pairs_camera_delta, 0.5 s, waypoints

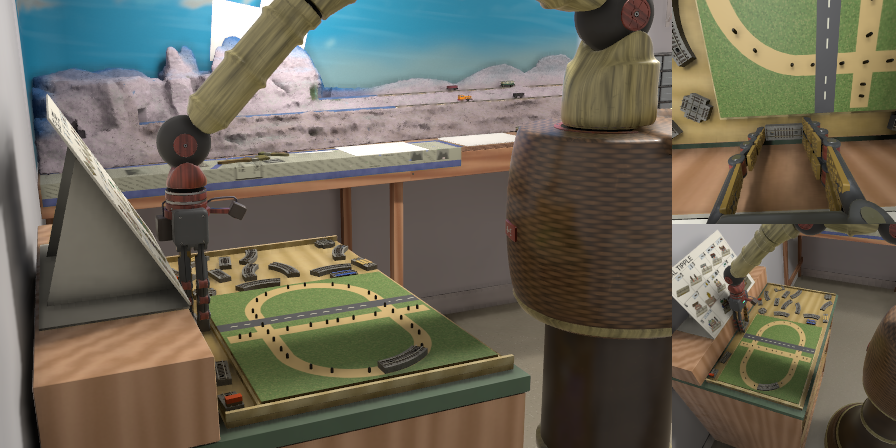R -234 144 1205, -1 97 24, 35 23 -91, 58. Base. Camera 468, -3 -97 -25

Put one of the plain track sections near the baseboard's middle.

position x=+16 y=-31 z=-14 rotation rx=-0.2 ry=-10.2 rz=-2.6 grip=-10 | base forward=+0 left=+0 turn_left=+0.0
